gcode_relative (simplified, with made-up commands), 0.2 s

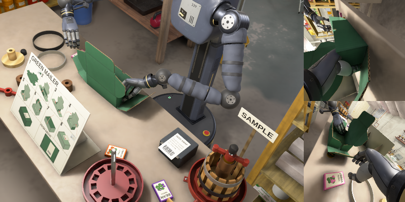R 556 -323 104, 10 29 -95, 30 90 31, 39, tips 15 20 124, 21 74 126, 4 74 125, -12 75 122, -27 76 109. L 524 69 27, 78 11 -62, -12 99 3, 0, tips 14 -42 124, 17 -54 125, 4 -54 125, -12 -52 122, -27 -53 108. Base. Camera 1146 917 1140, -47 -50 -73, -79 61 10

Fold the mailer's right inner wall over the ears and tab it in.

T1 G91 G1 X-5.6 Y15.8 Z-20.6 A1.5 B-0.3 C-0.8 S39.9
